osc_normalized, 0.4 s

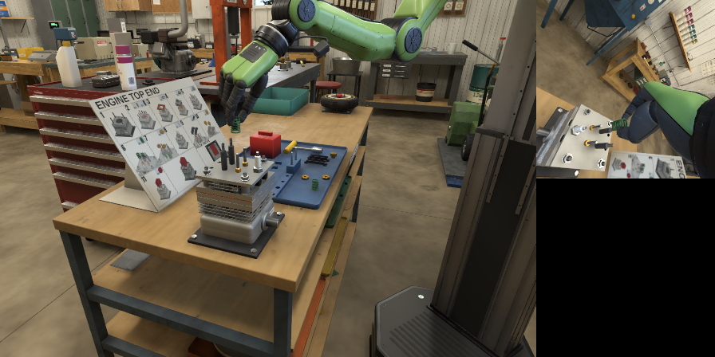R 697 -165 1080, 19 -31 -93, 90 43 4, 7, tips 16 31 124, 16 60 125, 7 45 63, -10 43 55. Base. Camera 950 413 1240, -44 -79 -42, -87 49 -1

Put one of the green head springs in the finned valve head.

[0.003, 0.034, -0.049, -0.003, 0.000, 0.010, 1.00, 0.000, 0.000, 0.000, 0.000, 0.000, 0.000, 0.000, 0.000, 0.000, 0.000, 0.000, 0.000, 0.000, 0.000, -0.001]
